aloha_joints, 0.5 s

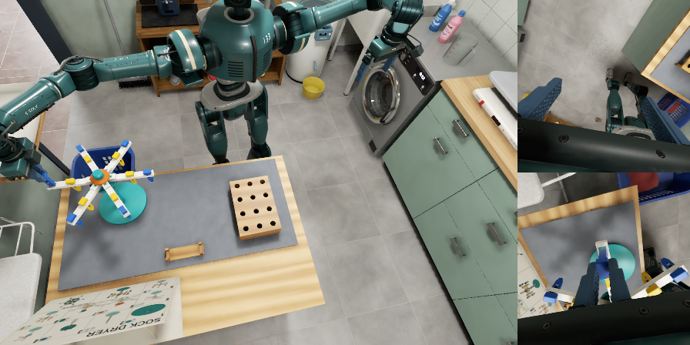R joints 70 101 -60 54 -92 101 61, 202 -763 287, 1 1 -100, -95 30 -1, 15. L joints 139 53 -110 93 120 -109 39, 414 301 463, 0 0 -100, 0 -100 0, 110. Torso joints 481. Base. Camera 847 -429 1070, -39 29 -87, 49 87 7
[2.426, 0.929, -1.915, 1.617, 2.088, -1.904, 0.687, 1.00, 1.225, 1.768, -1.049, 0.937, -1.608, 1.755, 1.062, 0.13, 0.481, 0.000, 0.000, 0.000]

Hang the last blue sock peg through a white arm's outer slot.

[2.426, 0.929, -1.915, 1.617, 2.088, -1.904, 0.687, 1.00, 1.209, 1.790, -1.193, 0.971, -1.504, 1.633, 1.075, 0.00, 0.481, 0.000, 0.000, 0.000]
